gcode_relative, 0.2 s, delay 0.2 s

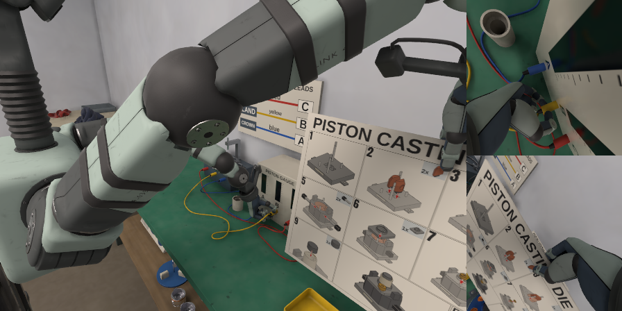R 462 -540 447, 7 0 -100, 96 25 7, 0, tips 13 32 104, 19 42 106, 4 40 103, -11 39 101. L 641 -106 45, 60 -69 -41, 7 -47 88, 5, tips 14 -26 90, 15 -50 92, 6 -38 53, -9 -37 47. Base. Camera 75 -608 570, 56 74 -38, 79 -61 0

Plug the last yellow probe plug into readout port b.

T2 G91 G1 X-12.3 Y9.2 Z14.6 A2.0 B-0.6 C-2.1 S11.9
T2 M100 (thumb) 0.0 6.1 0.2
T2 M100 (index) -1.2 -8.3 -0.2
T2 M100 (middle) 0.0 1.0 2.9
T2 M100 (ring) 0.0 1.0 3.5
